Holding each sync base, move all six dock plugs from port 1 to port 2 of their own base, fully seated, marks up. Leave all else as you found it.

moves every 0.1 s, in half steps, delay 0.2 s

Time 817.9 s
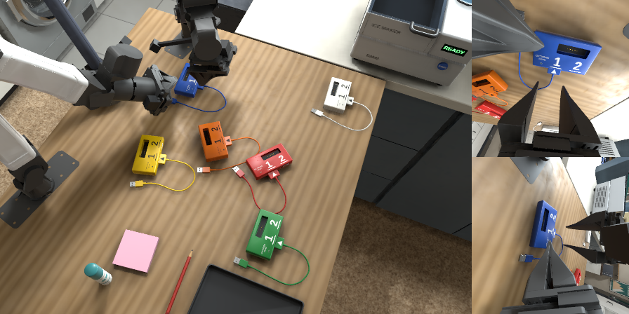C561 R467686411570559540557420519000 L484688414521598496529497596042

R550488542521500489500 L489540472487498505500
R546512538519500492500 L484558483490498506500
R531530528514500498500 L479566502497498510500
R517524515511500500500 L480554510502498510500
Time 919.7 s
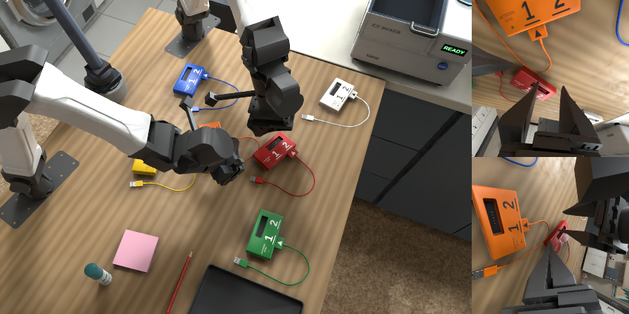C561 R503685363561566544560425529000 L516687376523597497523497597042

R449500512529440475500 L453514480501430482500
R470500512522452476500 L476516484502444484500
R485498511518468480500 L494516490
R496492506511478485500
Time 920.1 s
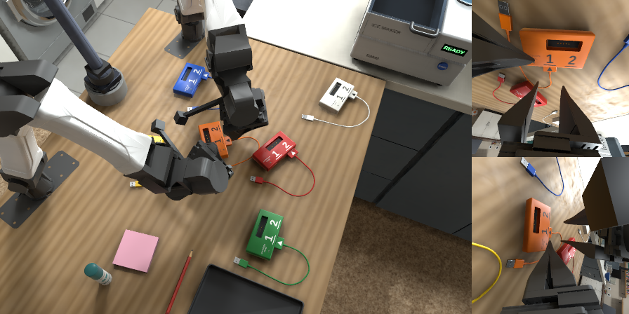C561 R492687363548557567546419536000 L503688373528596505492497600042

L507506497503484492500
R506492500 L506504498
hold
hold
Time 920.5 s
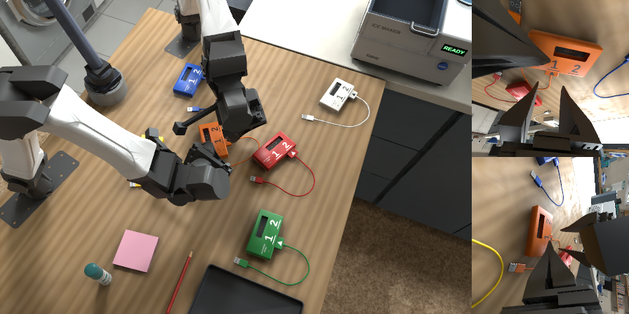C561 R490687365544551574537415537000 L502689373530595509479497598042

hold
R505516511504498498500 L497526488499498498500
R506530521 L492546480496496500500
R504544526504498500500 L489562485498496501500
R499552524506498504500 L485574495503498501500
